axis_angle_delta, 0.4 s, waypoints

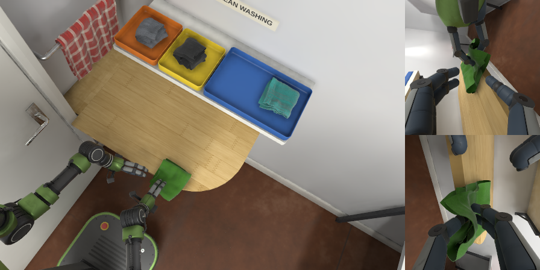R 446 -85 18, 93 0 -36, 36 0 93, 0, tips 0 -9 147, 12 5 148, -12 7 148. L 438 8 48, 26 -91 -32, -9 31 -95, 47, tips 0 33 146, 12 -32 146, -12 -31 147. Base. Camera 246 -245 1284, 37 9 -93, 50 -86 11

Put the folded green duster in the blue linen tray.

right position: 0.0 0.0 0.0; gripper: 0.0; thumb: 0.0 2.1 -1.0; index: 0.0 -1.6 -0.8; middle: 0.0 -1.7 -0.8
left position: -0.1 1.2 0.2; rotation: 0.83 0.56 0.02 1.1; gripper: 5.0; thumb: 0.0 0.0 0.0; index: 0.0 -0.1 0.0; middle: 0.0 -0.1 0.0
base: 0.0 0.0 0.0
